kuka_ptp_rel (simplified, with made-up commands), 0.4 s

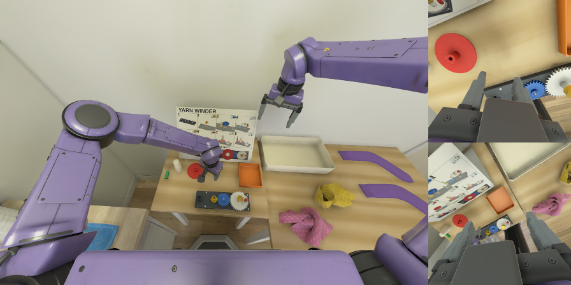R joints 150 28 29 94 116 87 -151, 520 -225 363, 0 0 -100, -42 -91 0, 94. L joints 106 10 50 100 87 61 -150, 428 12 89, 0 0 -100, -56 -83 0, 49. Torso joints 839. Base. Head 0 52. Camera 125 0 728, 62 0 -79, 0 -100 0

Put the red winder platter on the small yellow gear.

R: PTP_REL {A1 0.05, A2 0.09, A3 -0.05, A4 0.05, A5 -0.02, A6 -0.01, A7 -0.04}
L: PTP_REL {A1 -2.87, A2 6.06, A3 -3.01, A4 -6.27, A5 1.20, A6 -0.63, A7 -0.56}
